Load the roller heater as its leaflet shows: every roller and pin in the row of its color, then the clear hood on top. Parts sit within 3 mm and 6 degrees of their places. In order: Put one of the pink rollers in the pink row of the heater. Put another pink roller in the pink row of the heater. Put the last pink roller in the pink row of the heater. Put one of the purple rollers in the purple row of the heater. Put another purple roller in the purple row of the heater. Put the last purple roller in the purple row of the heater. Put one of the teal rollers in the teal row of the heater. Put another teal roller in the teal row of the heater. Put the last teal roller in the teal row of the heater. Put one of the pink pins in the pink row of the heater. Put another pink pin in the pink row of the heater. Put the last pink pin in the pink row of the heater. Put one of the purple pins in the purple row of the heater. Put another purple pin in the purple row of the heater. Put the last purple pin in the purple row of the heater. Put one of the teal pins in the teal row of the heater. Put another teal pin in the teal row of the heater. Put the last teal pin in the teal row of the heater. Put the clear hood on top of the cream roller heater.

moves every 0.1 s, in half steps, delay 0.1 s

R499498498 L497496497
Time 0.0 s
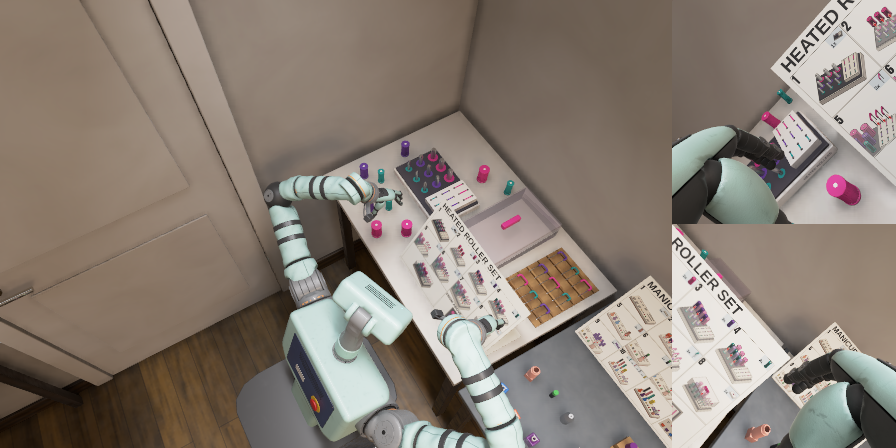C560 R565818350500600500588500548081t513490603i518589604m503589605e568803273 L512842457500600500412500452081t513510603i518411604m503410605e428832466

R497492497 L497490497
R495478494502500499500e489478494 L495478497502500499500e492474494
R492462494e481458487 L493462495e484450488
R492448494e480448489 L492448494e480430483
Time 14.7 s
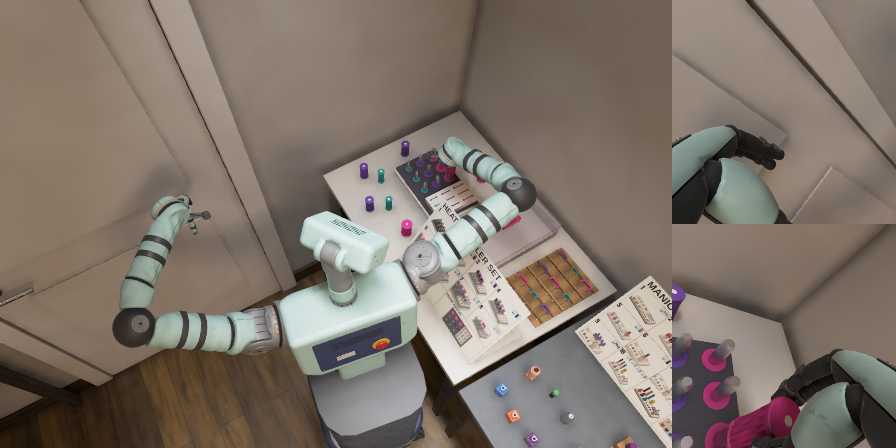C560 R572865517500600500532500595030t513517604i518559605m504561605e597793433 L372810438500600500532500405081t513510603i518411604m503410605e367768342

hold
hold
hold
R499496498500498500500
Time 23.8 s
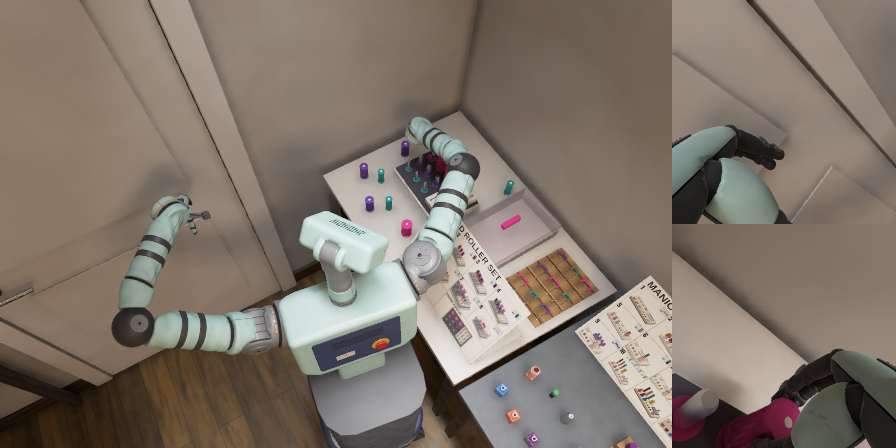C560 R566879531502600497598499520031t513516604i518559605m504560605e566804464 L372810438500600500532500405081t513510603i518411604m503410605e367767342

R501502497t500503500i500499500m500499500
Rt500499500i500501500m500501500
Rt500499500i500501500m500501500
Rt500498500i500502500m500502500
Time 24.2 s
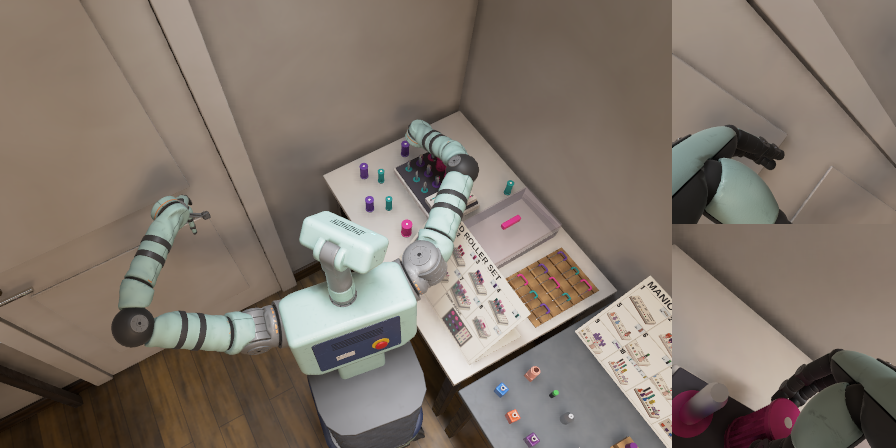C560 R565880531501600497598499521034t513515605i518560605m504562605e566805464 L372810438500600500532500405081t513510603i518411604m503410605e367767342

Rt500498500i500503500m500502500
R501498497t500495500i500507500m500506500
Rt500497500
hold
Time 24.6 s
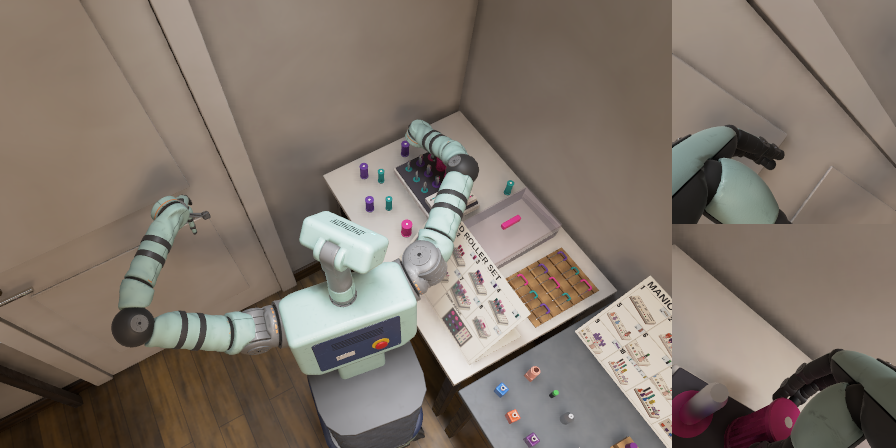C560 R565880531501600497598499521041t513512605i518565605m504566605e566805464 L371810438500600500532500405081t513510603i518411604m503410605e367767342

Ri500502500
hold
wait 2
R499444498500504500500
R495400489500506500500t500498500i500503500m500502500
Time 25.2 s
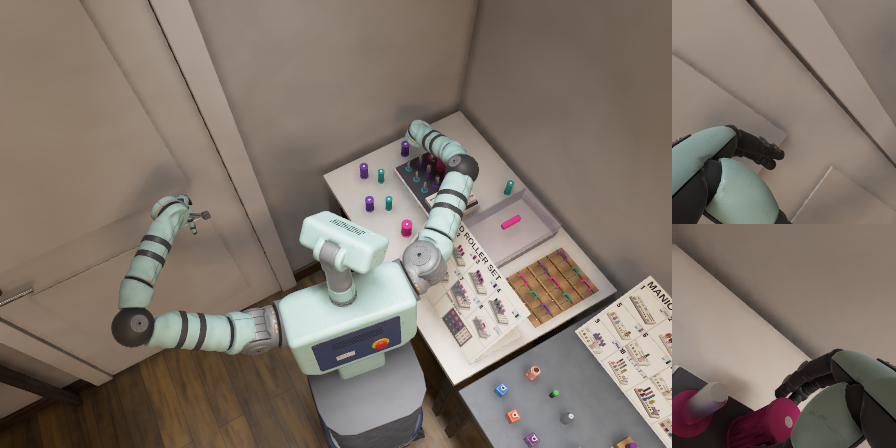C560 R566879531502600497598499520045t513511605i518567605m504568605e567802463 L372810438500600500532500405081t513510603i518411604m503410605e367767342

R473424449501508502500t500496500i500504500m500503500
R450472409501510502500m500503500
R439496392500512500500
R438504390500512500500
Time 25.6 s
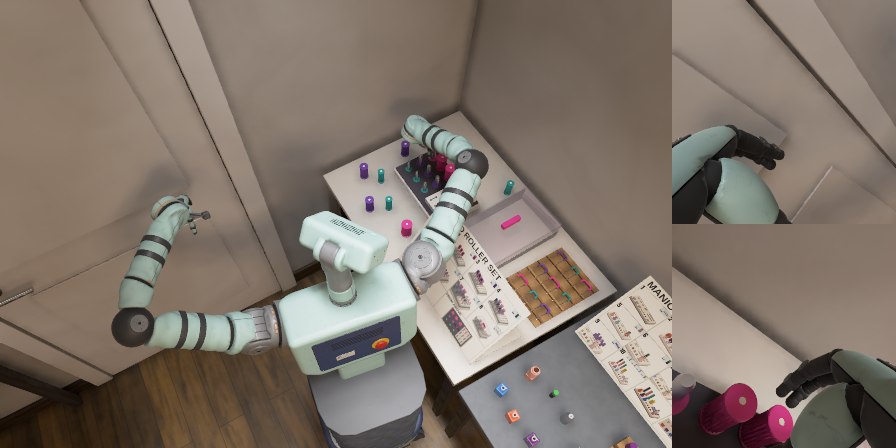C560 R558867518501600499599500514051t513507605i518571605m504571605e573792458 L371810438500600500532500405081t513510603i518411604m503410605e367767342

R439510392498512501500
R441516391498512501500
R440520389498512501500
R440522389498512501500
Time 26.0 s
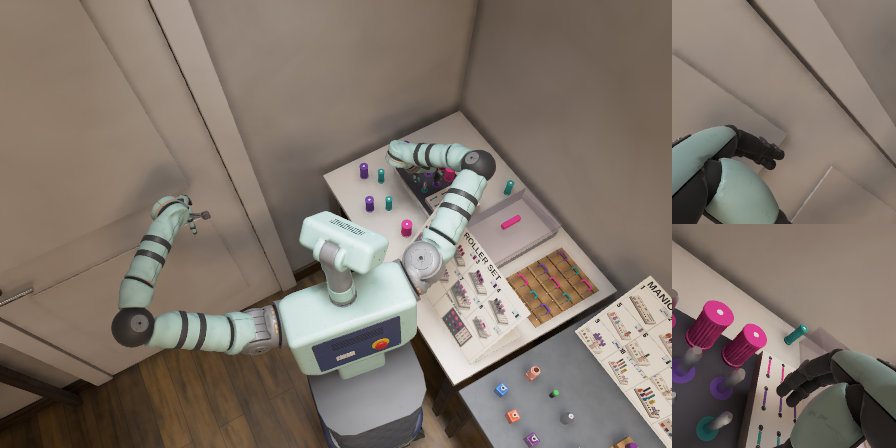C560 R545870495500600500600500505052t513507605i518571605m504571605e574791457 L371810438500600500532500405081t513510603i518411604m503410605e367767342

R439526392498512501500
R442528397498512501500
R458530422498510501500
R475530452498508501500
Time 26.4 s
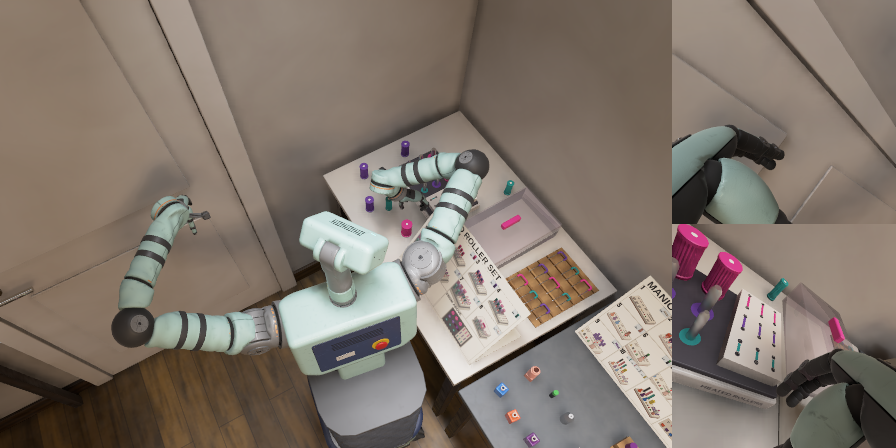C560 R532876473500600501600500497052t513507605i518571605m504571605e569796461 L371810438500600500532500405081t513510603i518411604m503410605e367767342

R490520476
hold
R501498497
hold
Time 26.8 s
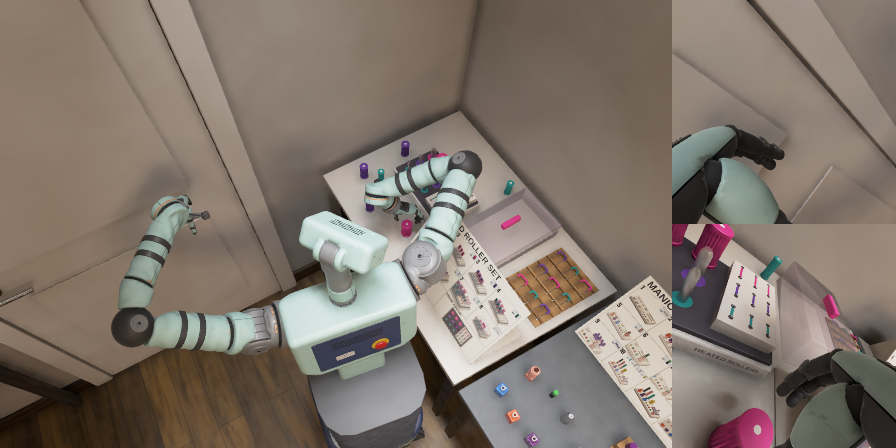C560 R530880469500600500600500494052t513507605i518571605m504571605e568799462 L371810438500600500532500405081t513510603i518411604m503410605e367767342

R501502497
R502532499
R503558501
R503546501
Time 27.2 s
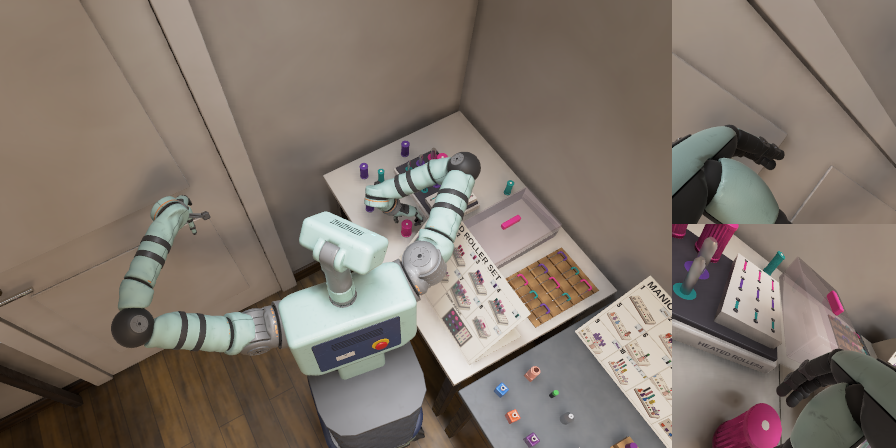C560 R530887469500600500600500494052t513507605i518571605m504571605e566803464 L371810438500600500532500405081t513510603i518411604m503410605e367767342

R502522499
hold
hold
Rt500503500i500497500m500497500
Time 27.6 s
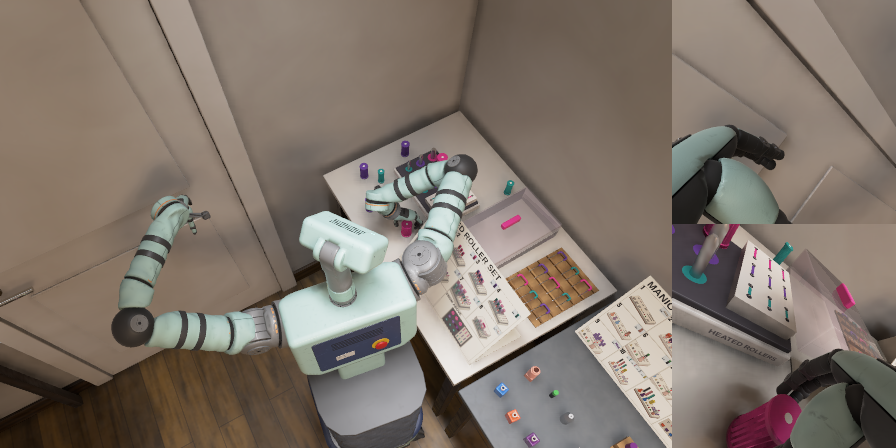C560 R530890469500600500600500494052t513507605i518571605m504571605e566805464 L371810438500600500532500405081t513510603i518411604m503410605e367767342

Rt500505500i500494500m500495500
Rm500495500
Rt499505500i500495500m500495500
Rt499504500i500495500m500495500
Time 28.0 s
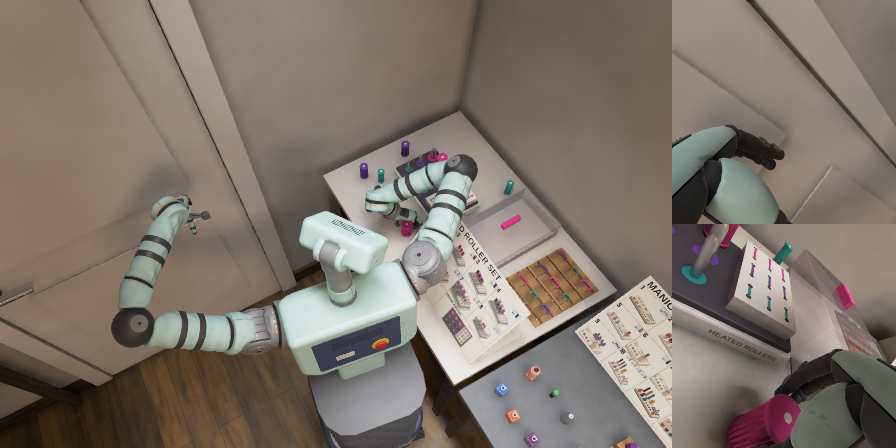C560 R530890469500600500600500494042t513512605i518566605m504566605e566805464 L371810438500600500532500405081t513510603i518411604m503410605e367767342

Rt500504500i500495500m500495500
Rt500504500i500496500m500495500
Rt500504500i500496500m500495500
Rt500500499i500501500m500499500
Rt500505499i500498500m500499499
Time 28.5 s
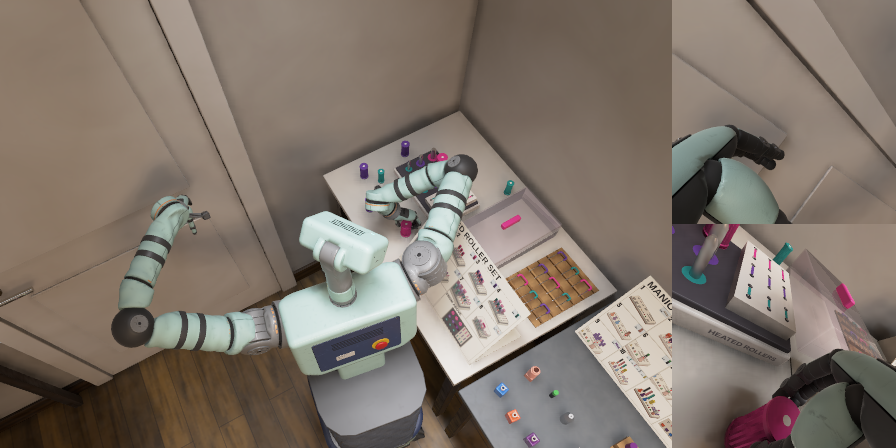C560 R530890469500600500600500494034t513514605i518561605m504561606e566805464 L371810438500600500532500405081t513510603i518411604m503410605e367767342

Rt501511498i500495499m500497499
Rt501515497i500491498m500495498
Rt501513498
Rt501511499
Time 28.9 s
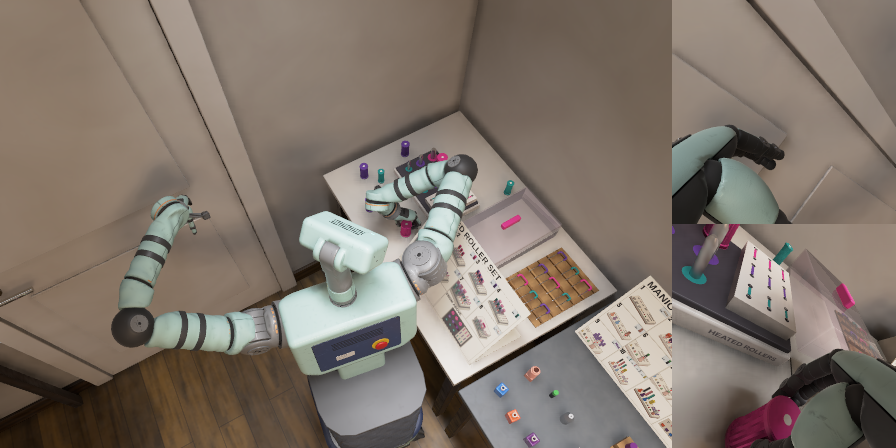C560 R530890469500600500600500494032t513517604i518560605m503561605e566805464 L371810438500600500532500405081t513510603i518411604m503410605e367767342

Rt500509499i499494499
Rm500496499
R502498499i499495499
hold
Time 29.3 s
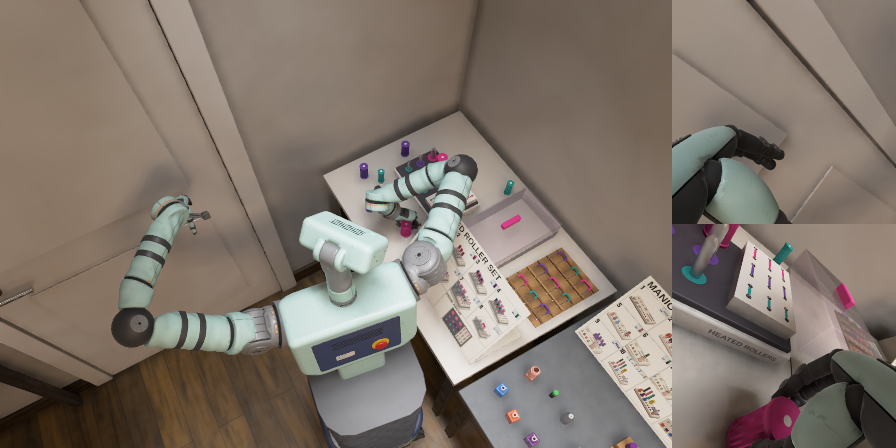C560 R530890469500600500600500494032t512516604i518560605m503561605e566805464 L371810438500600500532500405081t513510603i518411604m503410605e367767342

hold
R509482518500498500500
R517466539500496500500
R520460544500494500500
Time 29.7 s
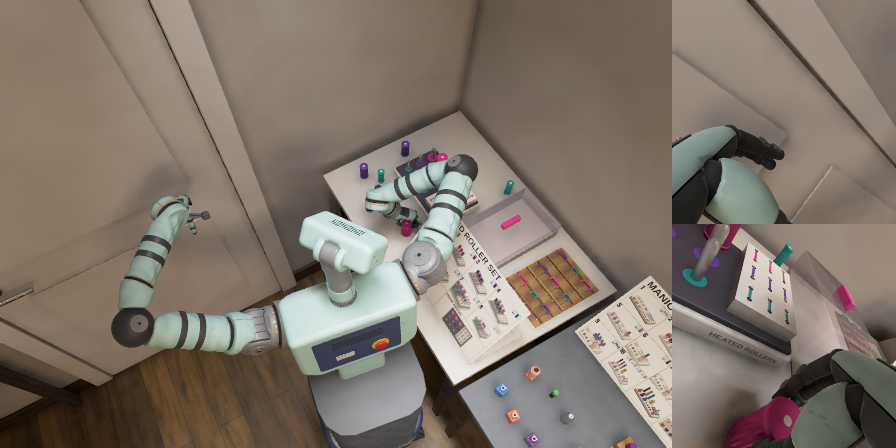C560 R531887472500600500600500495032t512516604i518560605m503561605e567802463 L371810438500600500532500405081t513510603i518411604m503410605e367767342

R521456548500494500500
R527442566500492500500
R534430585502490499500
R537424593502490499500
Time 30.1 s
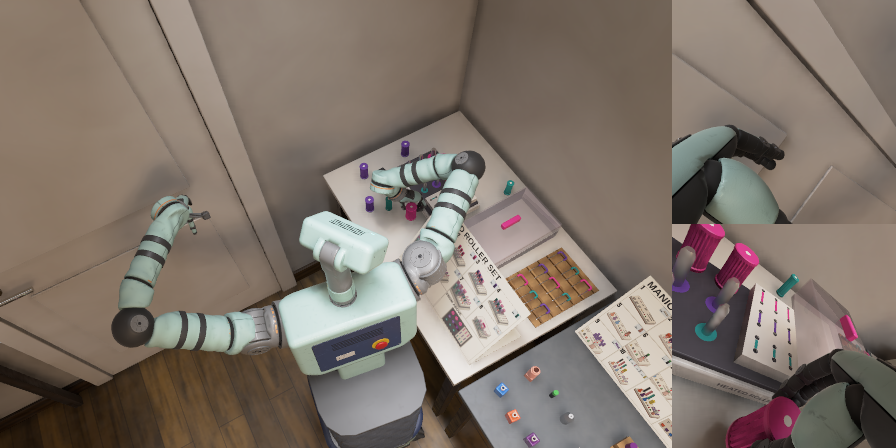C560 R537877486500600499600500501032t512516604i518560605m503561605e571794460 L371810438500600500532500405081t513510603i518411604m503410605e367767342

R538426594500490500500t501512498i500493499m500495499
R541446602502488499500t501513498i500492499
R545470609502488499500t501514497
R545480613503490501500
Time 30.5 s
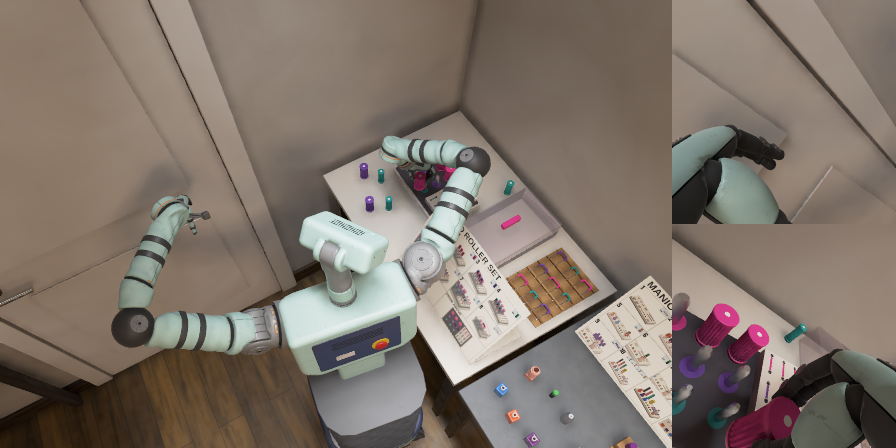C560 R545864508500600499600500508031t512516605i518560605m503561605e569789459 L371810438500600500532500405081t513510603i518411604m503410605e367767342

R546484618503488501500
R547488617503488498500i499492498m501494499
R543496610503488498500
R531514580504490500500
